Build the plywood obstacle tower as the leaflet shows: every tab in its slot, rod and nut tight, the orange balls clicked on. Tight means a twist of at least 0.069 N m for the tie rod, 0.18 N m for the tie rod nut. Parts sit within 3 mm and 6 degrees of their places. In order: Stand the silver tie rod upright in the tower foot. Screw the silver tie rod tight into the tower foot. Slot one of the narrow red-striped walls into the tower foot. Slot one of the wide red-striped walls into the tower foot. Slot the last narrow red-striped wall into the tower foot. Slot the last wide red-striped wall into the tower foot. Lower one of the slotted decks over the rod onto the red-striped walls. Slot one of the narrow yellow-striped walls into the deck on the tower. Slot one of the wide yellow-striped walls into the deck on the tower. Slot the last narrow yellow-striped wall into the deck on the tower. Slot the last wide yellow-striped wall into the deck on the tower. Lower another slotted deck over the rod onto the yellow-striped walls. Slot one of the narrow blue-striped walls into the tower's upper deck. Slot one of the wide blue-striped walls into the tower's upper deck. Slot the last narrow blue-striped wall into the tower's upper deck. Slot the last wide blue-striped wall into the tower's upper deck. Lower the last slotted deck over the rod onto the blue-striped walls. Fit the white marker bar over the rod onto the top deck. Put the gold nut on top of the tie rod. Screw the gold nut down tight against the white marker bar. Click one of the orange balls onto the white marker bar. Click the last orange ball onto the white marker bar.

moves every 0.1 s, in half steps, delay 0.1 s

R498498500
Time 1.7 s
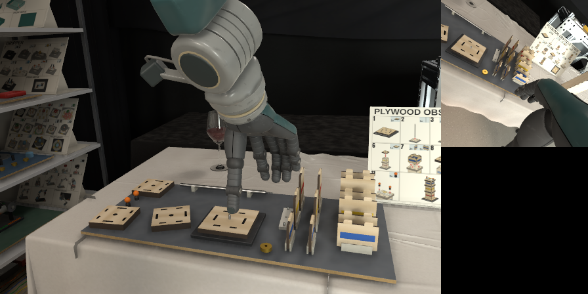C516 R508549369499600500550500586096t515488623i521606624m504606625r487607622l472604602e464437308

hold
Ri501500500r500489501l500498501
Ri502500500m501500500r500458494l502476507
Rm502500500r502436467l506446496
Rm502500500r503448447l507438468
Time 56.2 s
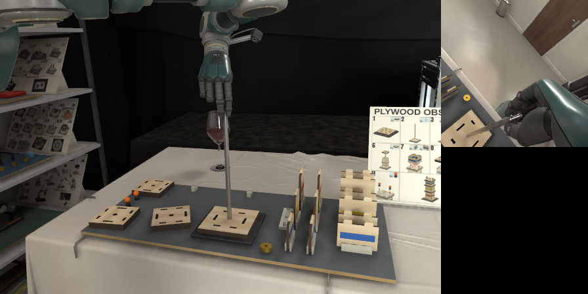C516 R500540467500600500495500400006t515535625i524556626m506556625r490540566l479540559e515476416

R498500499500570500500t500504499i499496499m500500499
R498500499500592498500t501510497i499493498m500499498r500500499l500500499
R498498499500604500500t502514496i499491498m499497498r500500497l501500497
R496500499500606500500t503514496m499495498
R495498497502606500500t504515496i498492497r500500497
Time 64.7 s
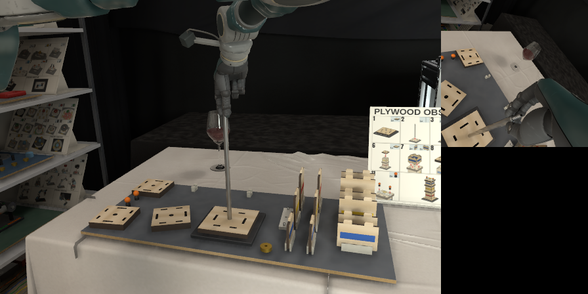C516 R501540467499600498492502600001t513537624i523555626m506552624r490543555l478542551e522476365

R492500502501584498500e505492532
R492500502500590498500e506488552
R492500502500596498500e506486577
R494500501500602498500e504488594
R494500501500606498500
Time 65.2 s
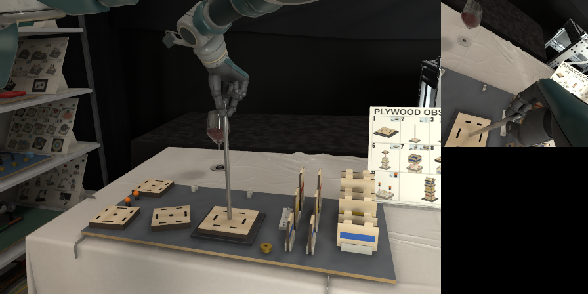C516 R501540467498600500564502577001t513537624i523555626m506552624r490543555l478542551e523474375

R494498501497590497500i498490496
R497498503497550497500
R497498503500516498500
hold
hold
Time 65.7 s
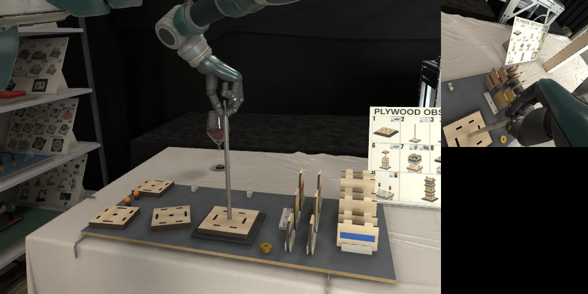C516 R501540467499600501597501526001t513537624i524555626m506553624r490543555l478542551e522473393

R497498503500494498500t504508498i499494498m500499500
R497498503500482498500t501501500i500499500m500499500
R496498501500450500500t500499500i500501500m500501500
R496500501500418500500t500499500i500502500m500502500
R494500501500402500500t500498500i499502500m500504500
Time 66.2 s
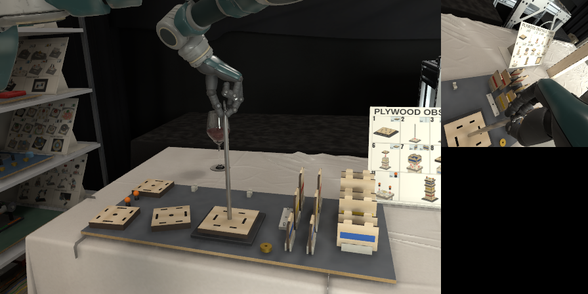C516 R501540467498600500592501540003t513536624i524556626m506552624r490543555l478542551e523473389

R494498501502400500500t500498500i500503500m500505501
R494498501502404500500t500497500i500504500m500506501
R496498501502408500500m500504500
R496498499502414500500i500501500
R498498499502420501500t501500500i500501500r500498504l500499503
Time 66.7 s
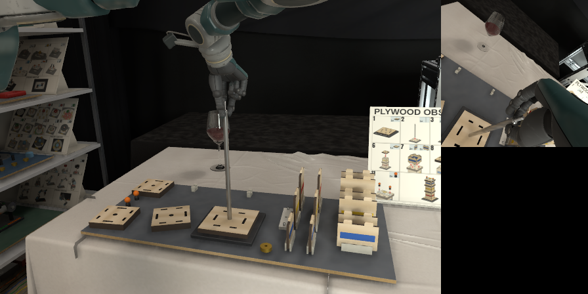C516 R500540468499600498529502596012t513533624i524561626m506558624r490543555l478542551e522476368

R498498499502424501500m500501501
R498498499502424500500r500498502l501499502e501494504
R498498499502424500500r500500501l501500501
R498498499500420500500
R496500499500414500500
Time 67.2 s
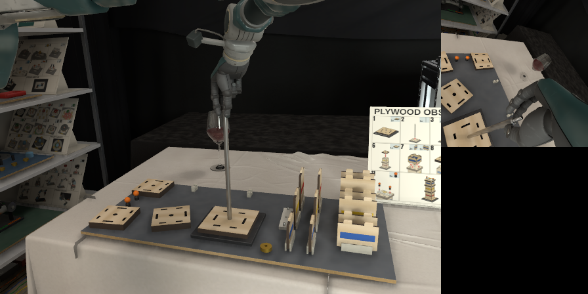C516 R500540468500600499461501592014t514532624i524561626m506560625r490541559l478540553e522475367

R494498499500426502500r500500501l500499501
R494498499500460502500t501500500r500500502l500500502
Rt501501500l500500502
Rr500499502l500500501
hold
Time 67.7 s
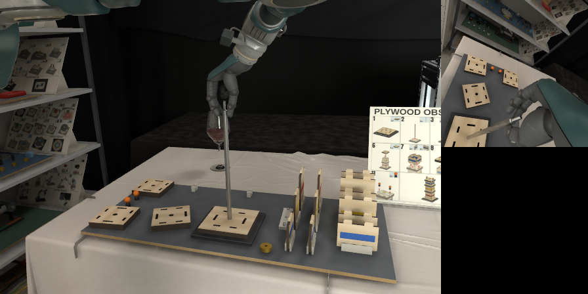C516 R500540468499600499423500564015t514531625i524561626m506560625r490542561l478540555e523476375

hold
Ri500496499m501499500r500499504l501499504
Ri500493500m501496501
R498498499500502498500
R498498499500504498500i500494500m500495500
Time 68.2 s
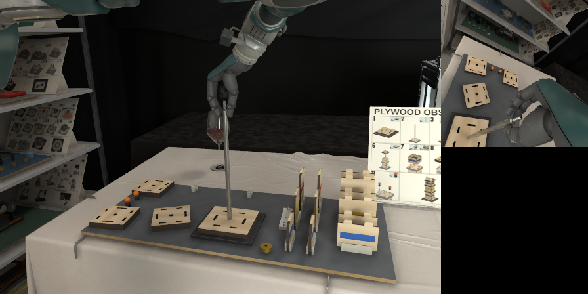C516 R500540468500600499424501564010t514532625i524556626m507557626r490540566l479539559e523475375

R498498499500510500500i500494500m500494500
R498498499502516500500t501503499i500498499m500498499
R498500499502528500500t501510497i499496498m500497498r500501499l500500499
R496500499500542500500t502516495i498494497m499495496r500500497l500500497
R496498499500558500500t502519494i498492497m499493496l501500497
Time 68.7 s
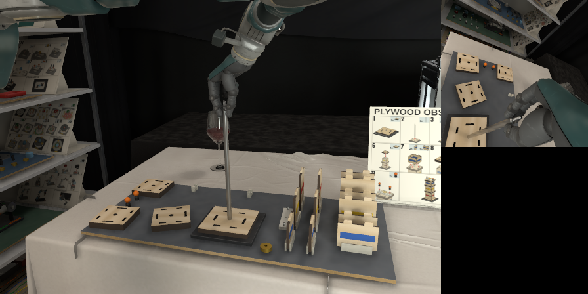C516 R500540468500600499435500576004t514533624i524552625m507554625r490540565l479539559e523476372

R496498499500570500500i498493497r500500497
R496498499500574500500i498492496m499492496r500500497l501501497
R496498499500574500500t504517494
R496498499500574498500i498493497r500500497
R496498499500576498500r499500497l500500498
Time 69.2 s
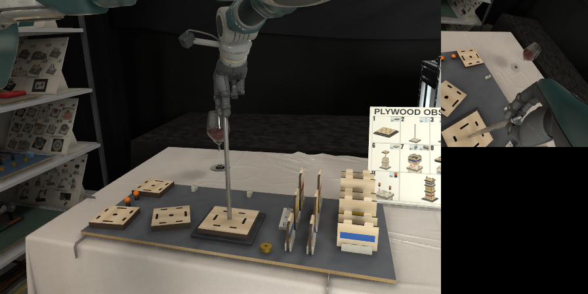C516 R500540467499600499491501600001t513536624i524551624m505553624r491540561l479540555e522476365

R496498499500582500500
R496498501500586500500t505516495i497492497r500501498l500500498
R496498501500594498500e509496564
R496498501500602498500
R496498501500606498500r499501499l500501499e504494604
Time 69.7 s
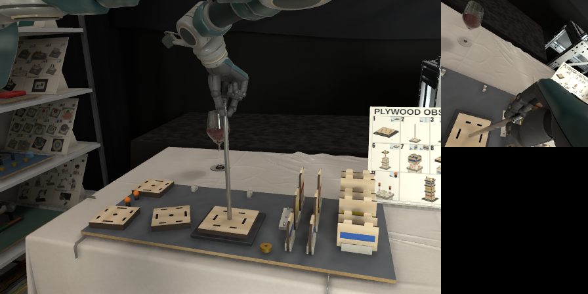C516 R500540467498600500564501577001t513536624i524552625m505553625r491541558l479540552e523476373

R496498499498604499500
R496498499498574499500
Ri497491496r500501499l500501499
hold
R496498499498500499500
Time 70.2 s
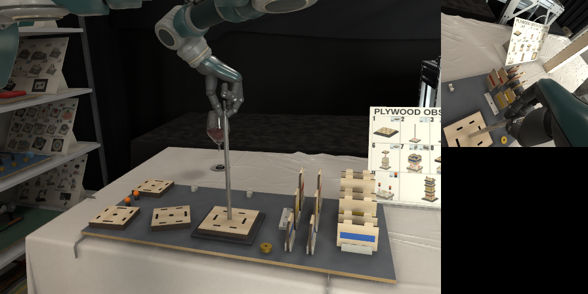C516 R500540468499600501596501527001t513537624i523552625m505553625r490542556l478541551e522476392

Rt504511496i498492496m501494497r500501499
Rt504510497i499492497m501495498
Rt504509497i499493497
R496498501500496500500t501504499i499497499m500498499
R496498501500488500500t499500500i499500500m499500500r500499500
R496498501500458502500t499499500i499501500m499501500
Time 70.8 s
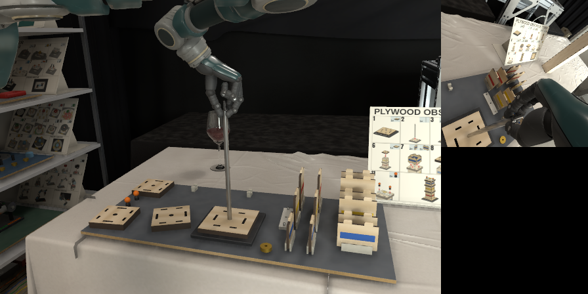C516 R501540467500600500596500527002t514536624i524552625m506553625r490543556l478542551e522476393

R496498499500424502500t500499500i500502500m499502500
R496498499500404500500t500498500i500503500m500503500
R496500499502400500500t500496500i500504500m500504500
R496500499502404500500i499503500m500504500
R498500499502410501500t500499500m500503499
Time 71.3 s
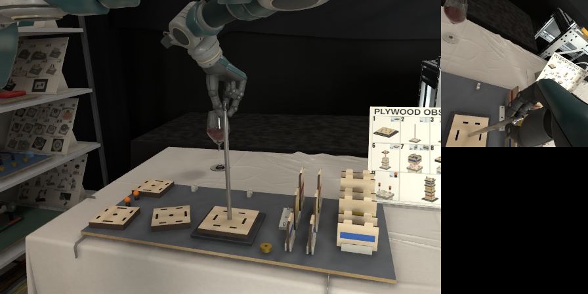C516 R500540468499600499561501579008t513533624i524556625m505557625r490542556l478542551e523476375

R500498498502432501500t501501500i500504500m500502500r500500503l500499502
R500498500502466501500m501501500r500499503l501498505
Rt502501500m501501501r500499507l500499504
R498498499500500500500l500499502
Rl500500502
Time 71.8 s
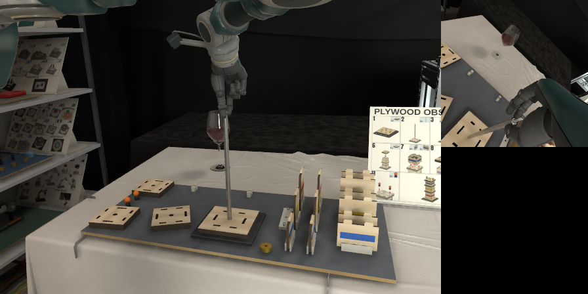C516 R500540468499600500517500599014t514532624i524561625m505561625r490541560l478540554e522476366

Rt501505500i500495500m501495500r500500504l501499505
R498500499
R496500499500502500500t500502500i500495500m500495500
R496500499500504500500t500499500i500495500m500494500
R496500499500506500500i500495500m500499500
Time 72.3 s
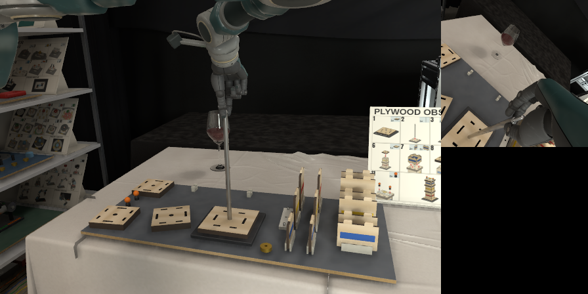C516 R500540468499600500518500598007t515534625i524556625m507557626r490540566l479539560e522476366

R498500499500510500500t500503499i500498499m500499499
R498500499500520500500t501511497i499498498m499497497r500500499l500500499
R498500499500536500500t502517494i499496497m499493496r500500497l500500497
R496498499500552498500t501514496i499496498l501500497
R496498501498568499500i499495498r500500497
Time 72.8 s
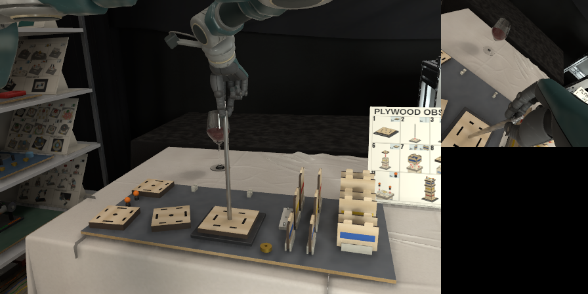C516 R500540468499600500533501594003t515536624i523553624m506555625r490540565l479539559e522477367

R498498500498578500500t501514496i498495498m500492497r500500497l501501497
R498498500500582500500t501515495i498494498m500491496e505488575
R498498499500582498500t502516494r500500497
R498498499500582498500t503517494i499493498m499489495r500500497l500500498
R498498499500564498500i499494498l500500498e495500567
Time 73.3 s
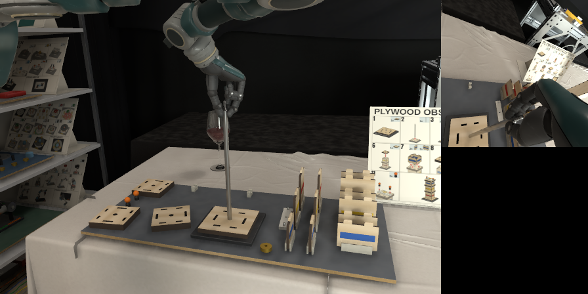C516 R500540468499600501585501553002t514537624i523551624m506556626r490540561l479540555e523475384

R497498497498534499500r500501497l500500498
hold
Rt505514495i499497498m500490495l500501499
R498498499t505511496i499498499m500491496r499501499l500501499
R498498499500500500500t505513496i499497499
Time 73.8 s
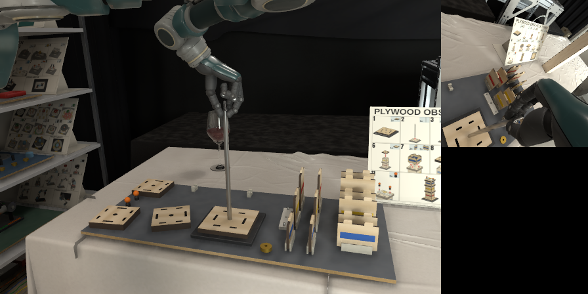C516 R500540468499600500596500526001t513537624i523551624m506556626r490541557l479541552e522475393

Rt505515495i499496498m500490495r499501499l500501499
Rt505517494i498495497m500489494r500501499
R500498498
Rt505511496i499497499m499491495
Ri499498499m499492496r500501500
Rt505513496i499496499m499490496
Rt504511497i499497499m500492497
R498498499500494500500t501504499i500499500m500497499
R498498499500484500500t499500500i500501500m500501500r500499500
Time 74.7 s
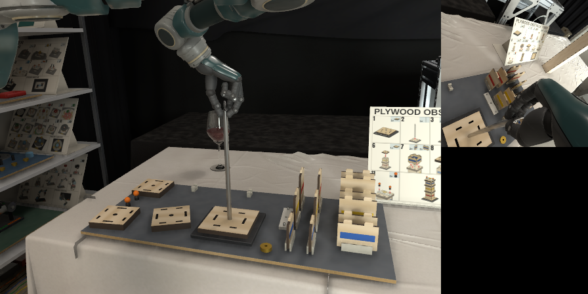C516 R500540468499600500596501527002t514536624i523551624m506556626r490543556l478542551e522475393

R498498499500452500500t500499500i500502500m500502500
R498498499500420500500t500498500i500503500m500502500
R497498497500402500500i500503500m500502500
R495498497502400501500t500498499i500503500m500503499
R496500499502404501500i500503500
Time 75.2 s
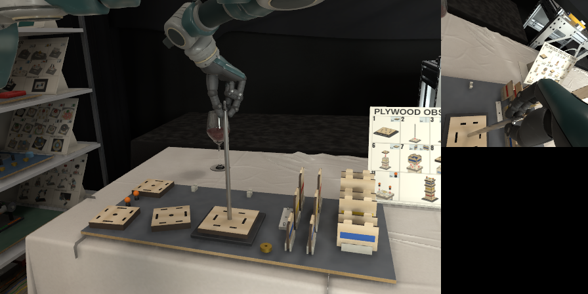C516 R501540468499600499572501569008t514533624i523554624m506558626r490542556l478542551e523476378

R496498501502410501500t500499500m500502500
R496498501502436500500
R498496500504470499500i500502500m500501500r500499502l500499502
Rt501500501i500503501r500499504l500499503
Rt501500500l501497504
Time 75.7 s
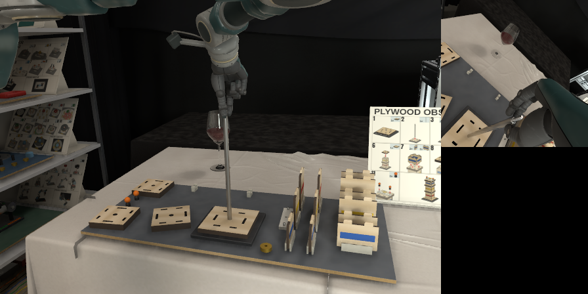C516 R501540468500600499517501599012t514532624i523557624m506561626r490542556l478542551e522476366

R496500499i500502501r500499506l501498505
Ri500501500l500500503
R496500499r500499504l500500503
R496502499
R494502499498500500500r500500502l500500502
